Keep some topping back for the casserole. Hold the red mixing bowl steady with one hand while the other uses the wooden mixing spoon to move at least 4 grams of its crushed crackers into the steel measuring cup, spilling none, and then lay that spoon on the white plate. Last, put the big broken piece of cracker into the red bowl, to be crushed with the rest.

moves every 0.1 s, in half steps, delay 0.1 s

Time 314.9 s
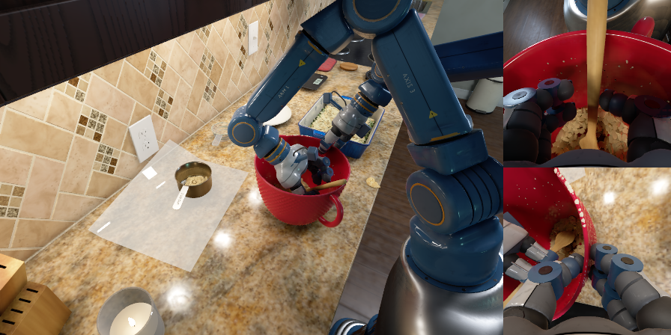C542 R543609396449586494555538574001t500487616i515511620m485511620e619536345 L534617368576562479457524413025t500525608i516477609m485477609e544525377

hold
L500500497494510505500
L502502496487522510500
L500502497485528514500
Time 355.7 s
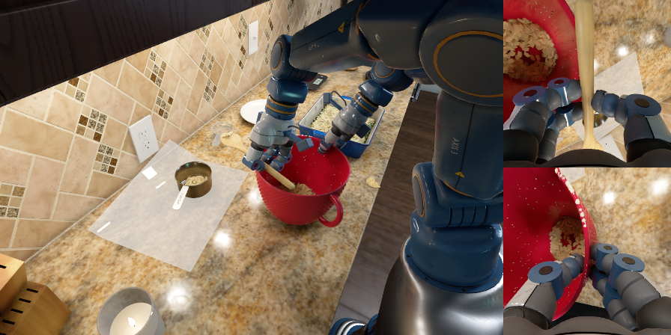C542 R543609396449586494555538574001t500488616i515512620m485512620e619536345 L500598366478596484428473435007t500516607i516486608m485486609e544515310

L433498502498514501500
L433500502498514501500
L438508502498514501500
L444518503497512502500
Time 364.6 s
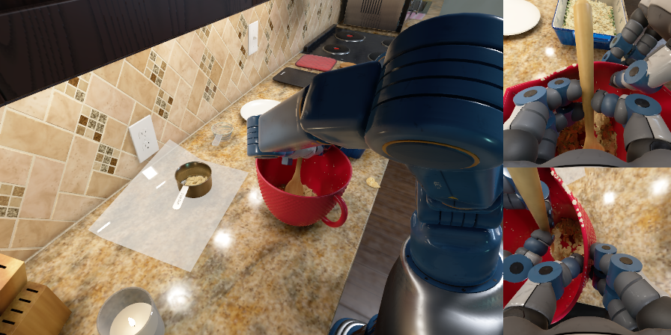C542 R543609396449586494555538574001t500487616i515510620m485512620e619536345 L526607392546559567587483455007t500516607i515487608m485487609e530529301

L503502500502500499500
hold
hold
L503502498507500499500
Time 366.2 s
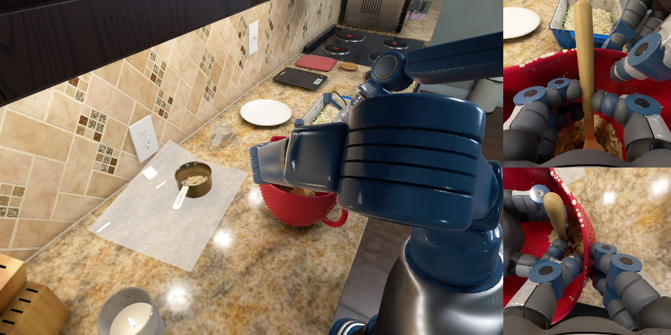C542 R543609396449586494555538574001t500487616i515510620m485512620e619536345 L529614391546554570588484455007t500516607i515487608m485487609e526536297

L492516476479500506500
L493506478481500505500
L495496484481500505500
L498488491479500506500
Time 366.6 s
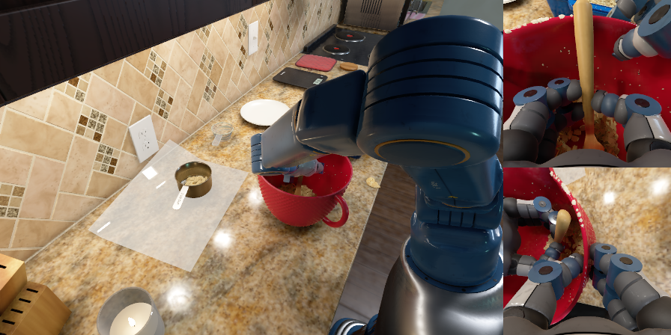C542 R543609396449586494555538574001t500487616i515510620m485512620e619536345 L527617386544567560588480458007t500516607i516487608m485487609e530527304

L500484497476500506500
L500480500476500506500
L499480498476500506500
L500480500476500506500
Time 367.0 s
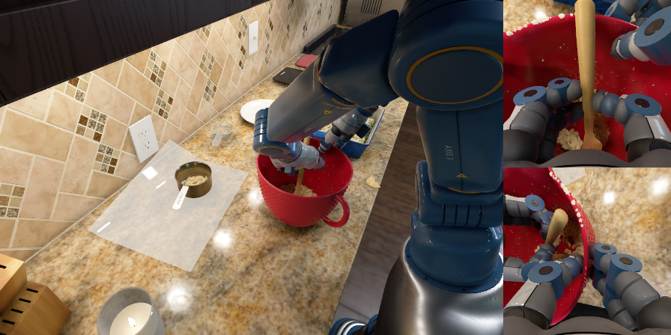C542 R543609396449586494555538574001t500487616i515510620m485512621e619536345 L527614385540578548589477461007t500516607i516487608m485486609e538517315

L501480502475500507500
L501480504475500507500
L499480506476500506500
L493480513478494504500
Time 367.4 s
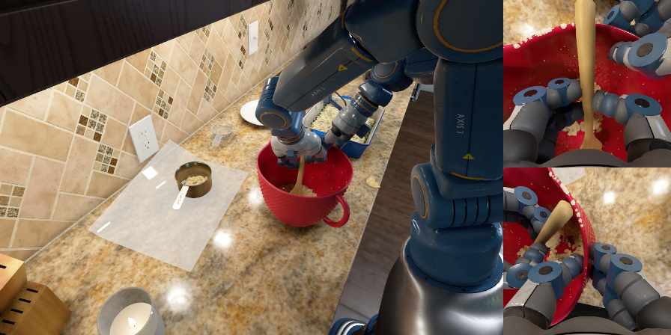C542 R543609396449586494555538574001t500487616i515510620m485512621e619536345 L527610385536588532591475466007t500516607i516487608m485486609e546511325

L483480521481486505500
L483482521485484504500
L487486515488486501500t500492495i500506497m499508494
L492492509
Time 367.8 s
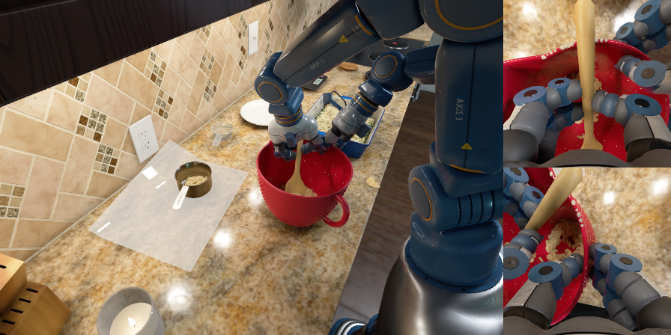C542 R543609396449586494555538574001t500487616i515510620m485512621e619536345 L524605389531593521594474477007t500516607i516487608m485486609e549509331

L497496502
L500498500500500500500
hold
Lt500491493m500506496
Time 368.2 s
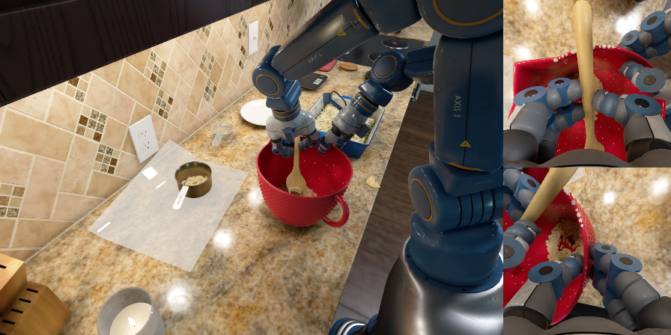C542 R543609396449586494555538574001t500487616i515510620m485512621e619536345 L523604390530593520595473481006t500516607i515487608m485487608e550509333

hold
Ri499496498m499496499
hold
hold
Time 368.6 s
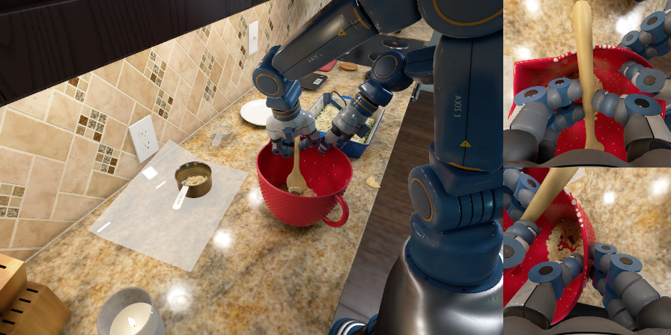C542 R543609396449586494555538574001t500487616i515510620m485512621e619536345 L523604390530593520595473481006t500516607i515487608m485487608e550509333

Lt500494496i500506496m500506497
hold
L500500500
Lt500505506i500498507m500498507
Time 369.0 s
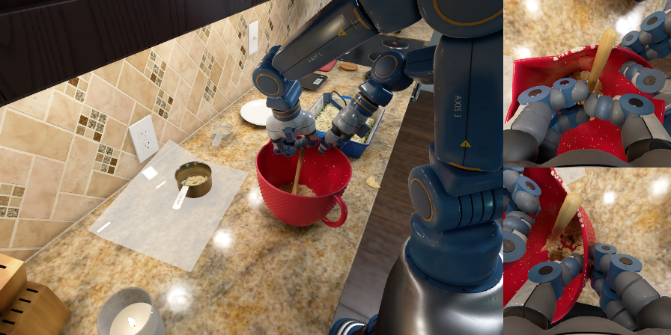C542 R543609396449586494555538574001t500487617i515510620m485511621e619536345 L523604390530593520595473481000t500508602i516493605m485493605e550509333

Lt500502506i500500506m500500506
Lt500501505m500500505
Lt500498502i500502501m500502501
Lt500498498m500502499
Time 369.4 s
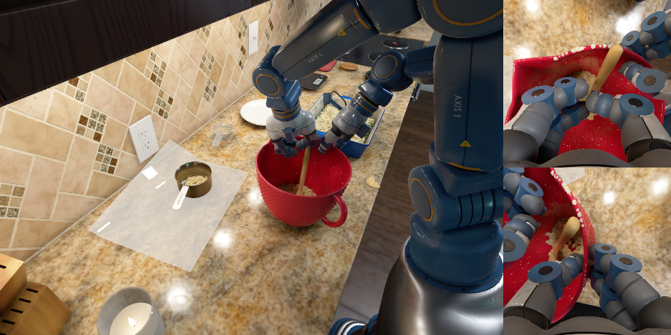C542 R543609396449586494555538574001t500487617i515510620m485511621e619536345 L523604390530593520595473481000t500510607i516492611m485493611e550509333

Lt500494495i500506496m500506496
Lt500491493i500508494m500508494
hold
Lt500497499i499503498m500503498
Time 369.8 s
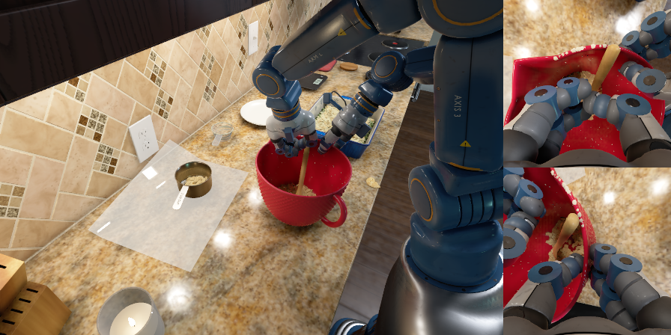C542 R543609396449586494555538574001t500487617i515510620m485511621e619536345 L523604390530593520595473481000t500506605i516496609m484496609e550509333

Lt500501502i499499501m501499501
Lt500502503i499498502m501498502
Lt500502502
hold
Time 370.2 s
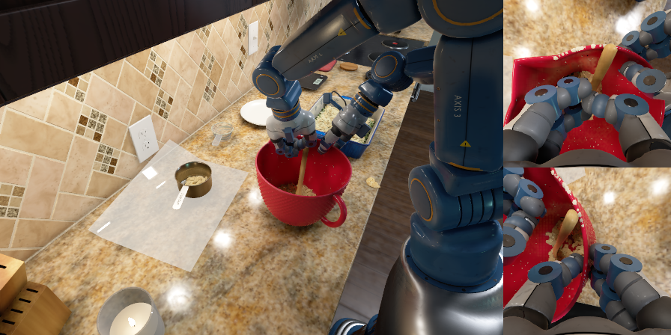C542 R543609396449586494555538574001t500487617i515510620m485511621e619536345 L523604390530593520595473481000t500506606i516495610m484495610e550509333

Lm501500500
hold
hold
hold
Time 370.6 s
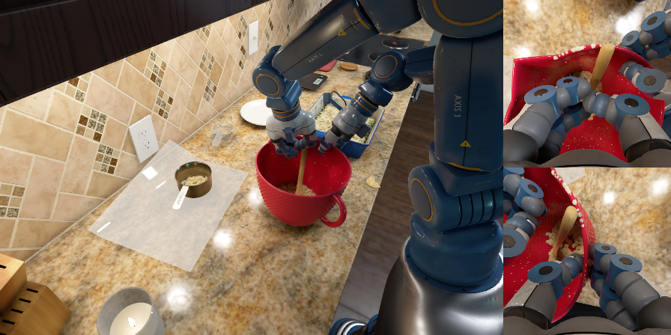C542 R543609396449586494555538574001t500487617i515510620m485511621e619536345 L523604390530593520595473481000t500507607i516494611m484494611e550509333

hold
hold
hold
hold
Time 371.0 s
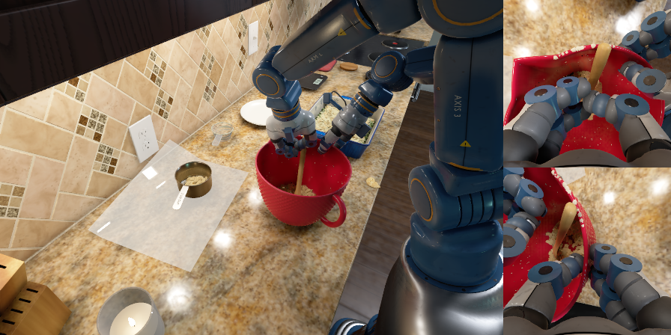C542 R543609396449586494555538574001t500487617i515510620m485511621e619536345 L523604390530593520595473481000t500507607i516494611m484494611e550509333

hold
hold
hold
hold
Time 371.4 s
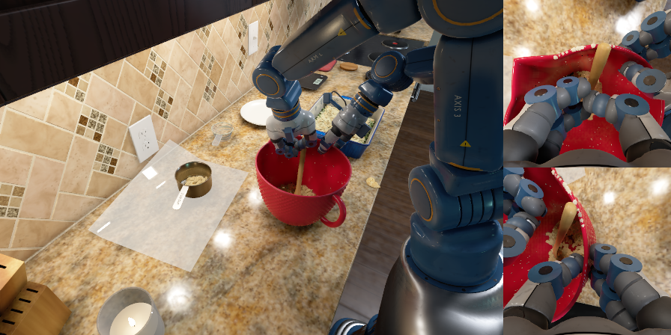C542 R543609396449586494555538574001t500487617i515510620m485511621e619536345 L523604390530593520595473481000t500507607i516494611m484494611e550509333

hold
hold
hold
hold
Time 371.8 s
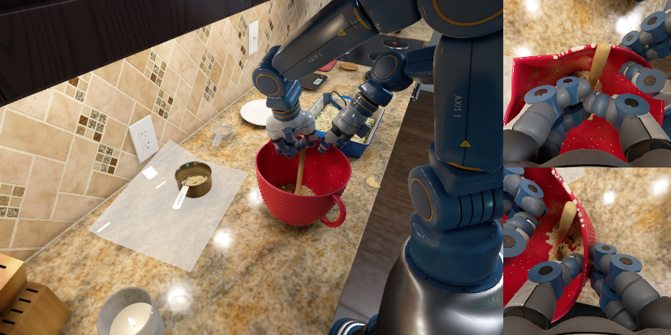C542 R543609396449586494555538574001t500487617i515510620m485511621e619536345 L523604390530593520595473481000t500507607i516494611m484494611e550509333

hold
hold
hold
hold
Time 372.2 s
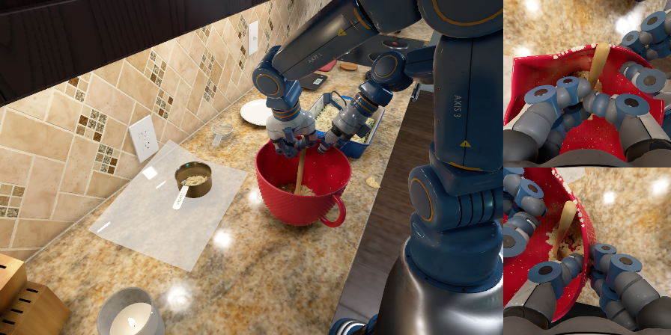C542 R543609396449586494555538574001t500487617i515510620m485511621e619536345 L523604390530593520595473481000t500507607i516494611m484494611e550509333

hold
hold
hold
hold
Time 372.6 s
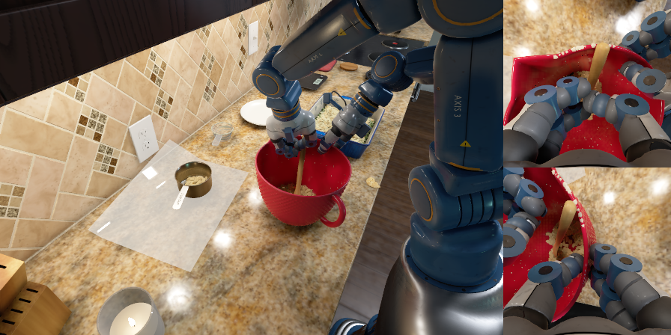C542 R543609396449586494555538574001t500487617i515510620m485511621e619536345 L523604390530593520595473481000t500507607i516494611m484494611e550509333

hold
hold
Ri500497498m501497498
hold
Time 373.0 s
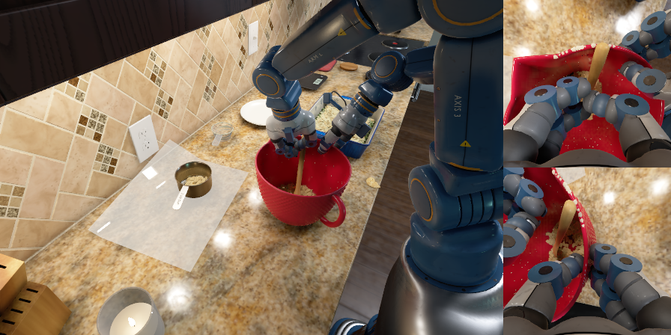C542 R543609396449586494555538574001t500487617i515510620m485511621e619536345 L523604390530593520595473481000t500507607i516494611m484494611e550509333

hold
hold
hold
hold
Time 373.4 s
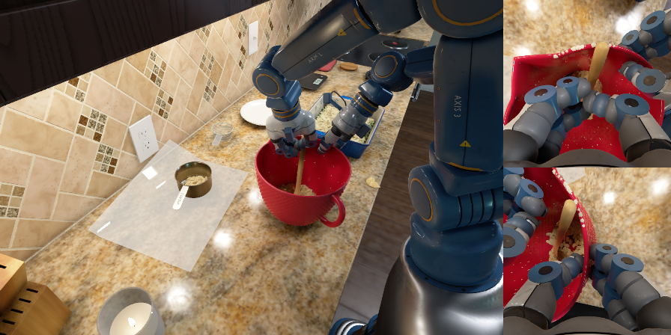C542 R543609396449586494555538574001t500487616i515511620m485512621e619536345 L523604390530593520595473481000t500507607i516494611m484494611e550509333

hold
hold
hold
hold
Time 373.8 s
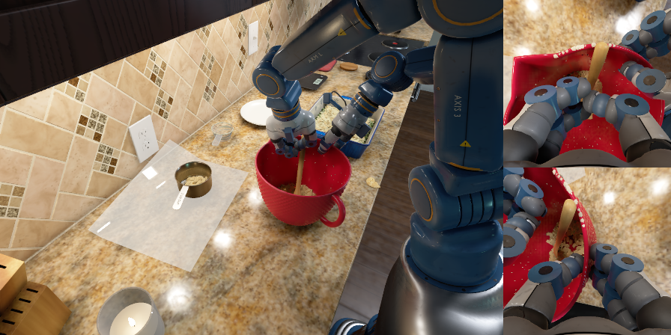C542 R543609396449586494555538574001t500487616i515511620m485512621e619536345 L523604390530593520595473481000t500507607i516494611m484494611e550509333

hold
hold
hold
hold
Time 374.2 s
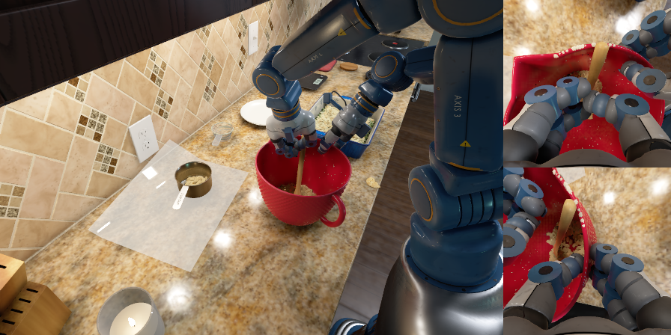C542 R543609396449586494555538574001t500487616i515511620m485512621e619536345 L523604390530593520595473481000t500507607i516494611m484494611e550509333

hold
hold
hold
hold
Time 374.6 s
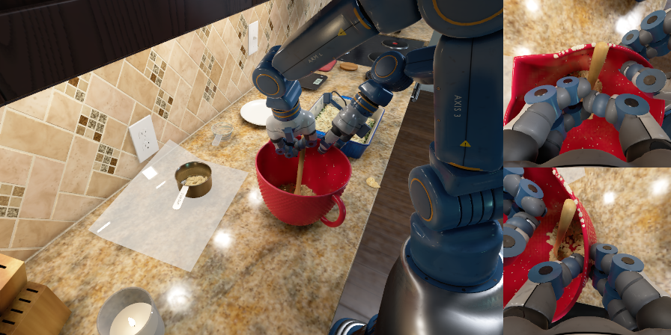C542 R543609396449586494555538574001t500487616i515511620m485512621e619536345 L523604390530593520595473481000t500507607i516494611m484494611e550509333

hold
hold
hold
hold
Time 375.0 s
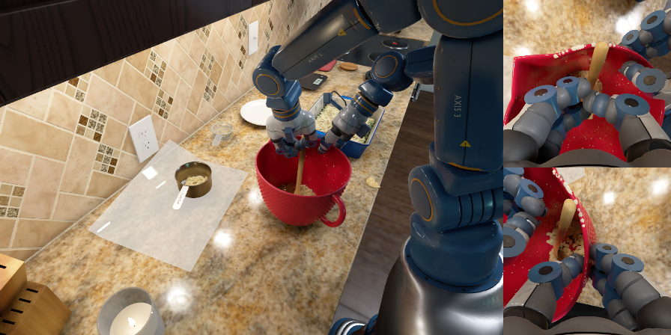C542 R543609396449586494555538574001t500487616i515511620m485512621e619536345 L523604390530593520595473481000t500507607i516494611m484494611e550509333

hold
hold
hold
Rt500505497m500495498
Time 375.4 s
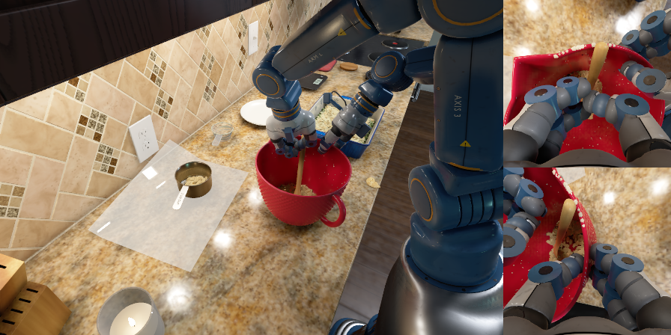C542 R543609396449586494555538574001t500487616i515511620m485512621e619536345 L523604390530593520595473481000t500507607i516494611m484494611e550509333

hold
hold
hold
hold
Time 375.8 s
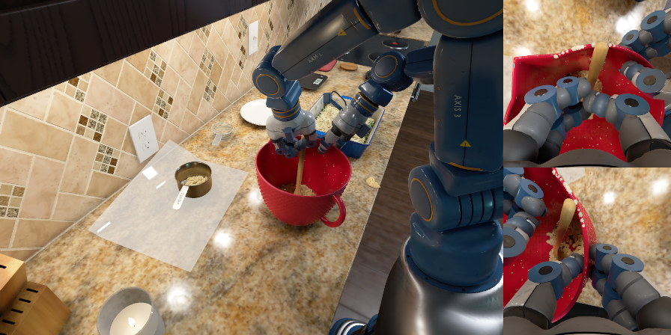C542 R543609396449586494555538574001t500487616i515511620m485512621e619536345 L523604390530593520595473481000t500507607i516494611m484494611e550509333

hold
hold
hold
L502506496508498501500t500501501
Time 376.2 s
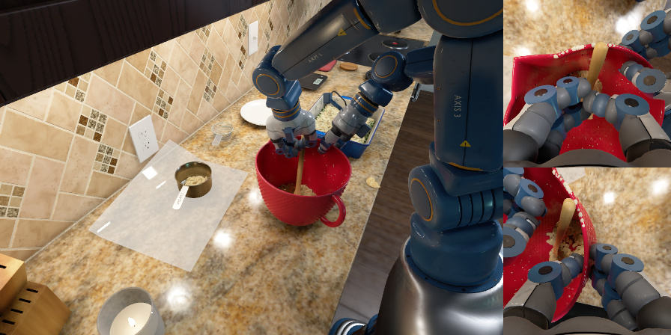C542 R543609396449586494555538574001t500487616i515511620m485511621e619536345 L523604390530593520595473481000t500507607i516494611m484494611e550509333

L504512492518498504500t500507502i499493501m501493501
L504516489528498506500t500516503i499486500m501486500
L507520489533498507500t500515501i499483499m501483499
L507524487536496507500t500514500i500487500m500487500
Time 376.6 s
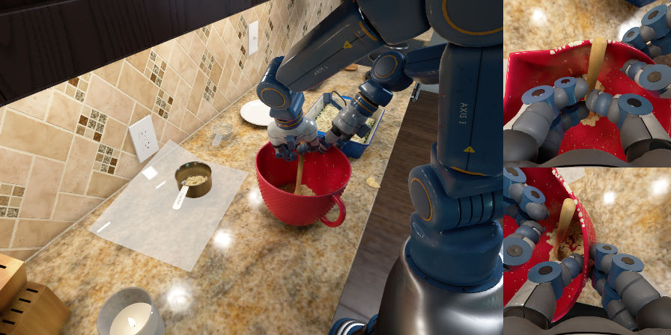C542 R543609396449586494555538574001t500487616i515511620m485511621e619536345 L523607389528591532595478479000t500512609i516490611m485490611e549510326

L507522487538496506500t500508499i500490499m500490499
L507522487535498506500
L506522488532498505500
L505516491526496505500
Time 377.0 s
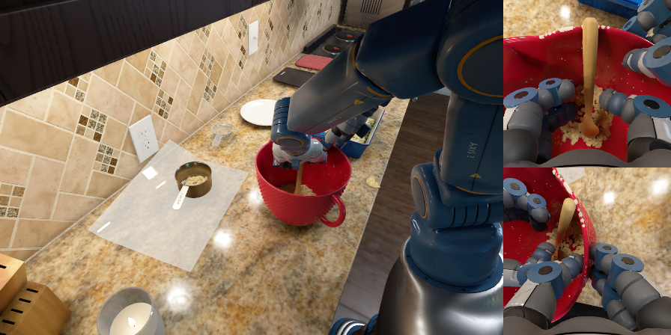C542 R543609396449586494555538574001t500487616i515511620m485511621e619536345 L525612386523580556597489477026t500525608i515477610m485477610e544516308

L505510494518498504500
L503506498
L500502500501500502500
hold
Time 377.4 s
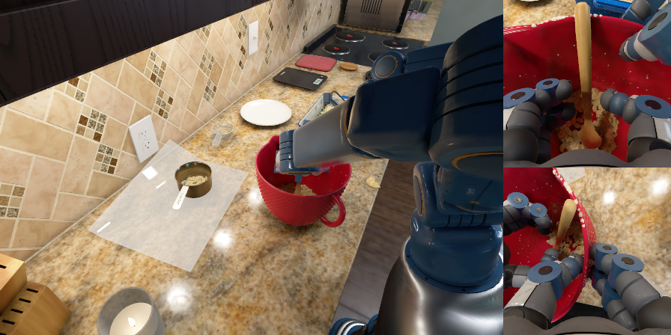C542 R543609396449586494555538574001t500487616i515511620m485511621e619536345 L526615384520571567597495477028t500526608i515475609m485475609e540525295

hold
hold
hold
hold
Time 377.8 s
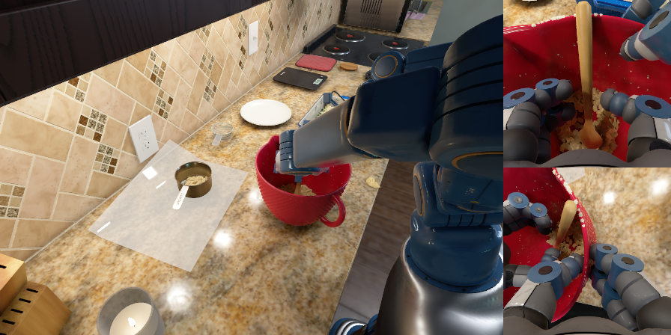C542 R543609396449586494555538574001t500487616i515511620m485511621e619536345 L526615384519571567597495477028t500526608i515475609m485475609e540524295

hold
hold
hold
hold
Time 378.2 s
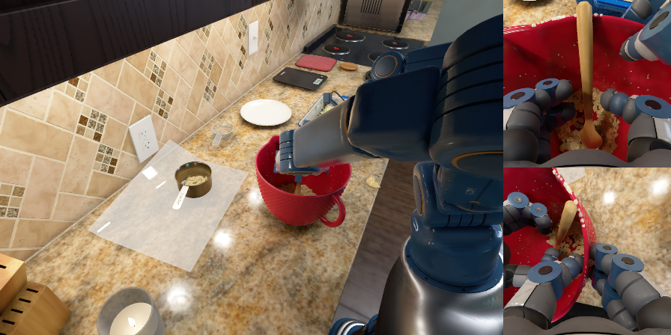C542 R543609396449586494555538574001t500487616i515511620m485511621e619536345 L526615384519571567597495477028t500526608i515475609m485475609e540524296

hold
hold
hold
hold
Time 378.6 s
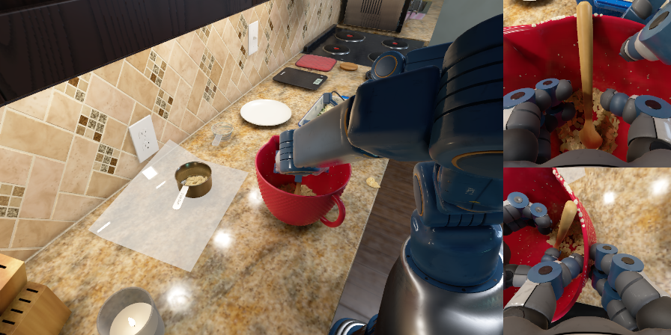C542 R543609396449586494555538574001t500487616i515511620m485511621e619536345 L526615384519571567597495477028t500526608i515475609m485475609e540524296

hold
hold
hold
hold
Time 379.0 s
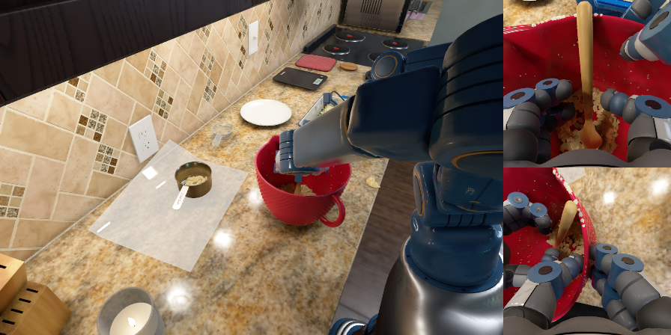C542 R543609396449586494555538574001t500487616i515511620m485511621e619536345 L526615384519571567597495477028t500526608i515475609m485475609e540524296

hold
hold
hold
Ri500497499
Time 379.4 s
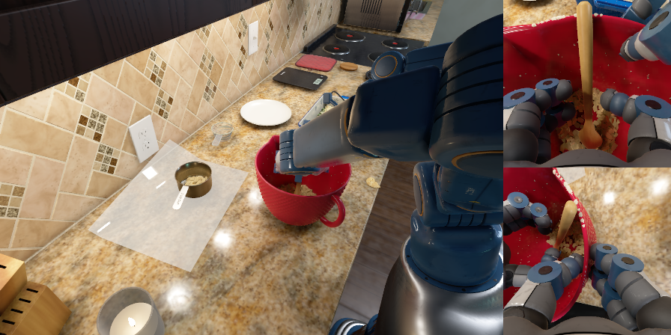C542 R543609396449586494555538574001t500487616i515511620m485511621e619536345 L526615384519571567597495477028t500526608i515475609m485475609e540524296

hold
hold
hold
hold
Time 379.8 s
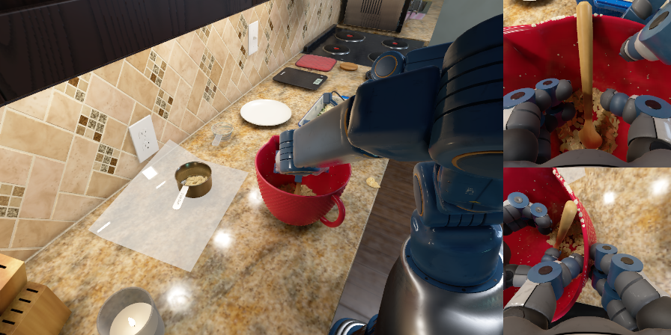C542 R543609396449586494555538574001t500487616i515511620m485511621e619536345 L526615384519571567597495477028t500526608i515475609m485475609e540524296

hold
hold
hold
hold
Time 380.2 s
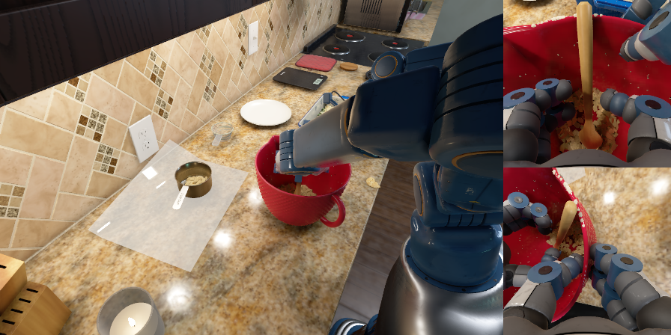C542 R543609396449586494555538574001t500487616i515511620m485511621e619536345 L526615384519571567597495477028t500526608i515475609m485475609e540524296

hold
hold
hold
hold
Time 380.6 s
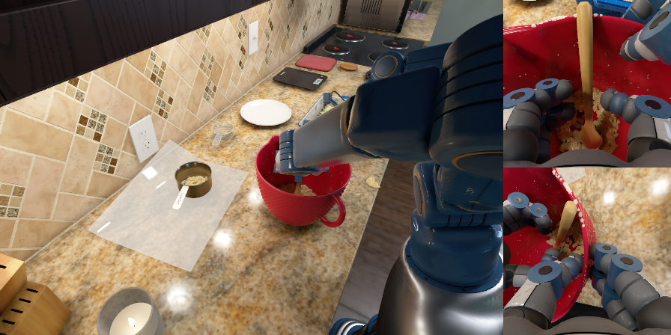C542 R543609396449586494555538574001t500487616i515511620m485511621e619536345 L526615384519571567597495477028t500526608i515475609m485475609e540524296

hold
hold
hold
hold
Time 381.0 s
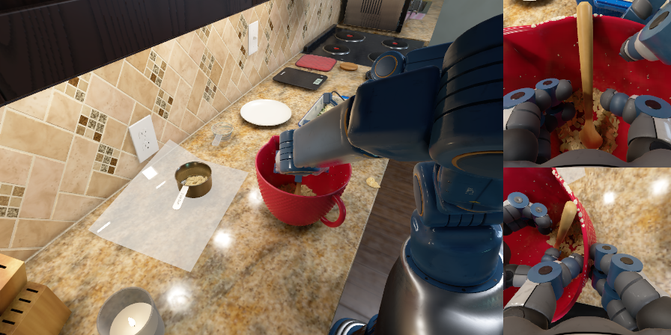C542 R543609396449586494555538574001t500487616i515511620m485511621e619536345 L526615384519571567597495477028t500526608i515475609m485475609e540524296

hold
hold
hold
hold
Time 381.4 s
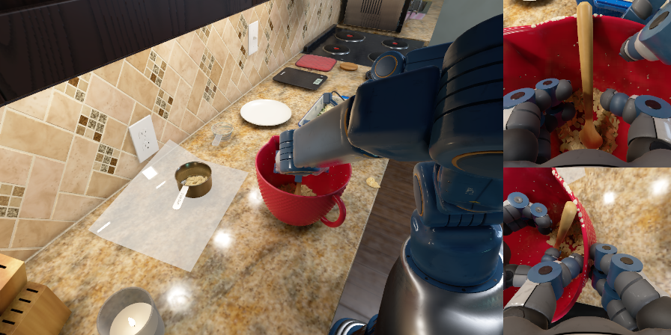C542 R543609396449586494555538574001t500487616i515511620m485511621e619536345 L526615384519571567597495477028t500526608i515475609m485475609e540524296

hold
hold
hold
hold
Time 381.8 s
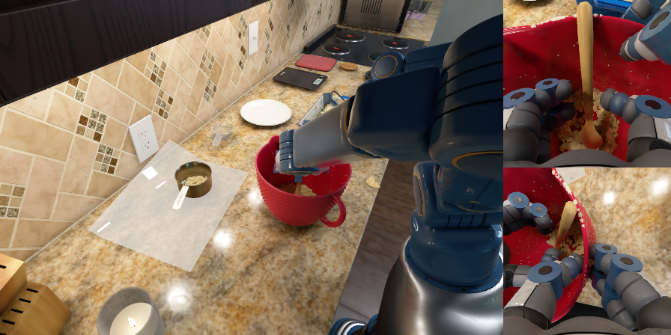C542 R543609396449586494555538574001t500487616i515511620m485511621e619536345 L526615384519571567597495477028t500526608i515475609m485475609e540524296

hold
hold
hold
hold
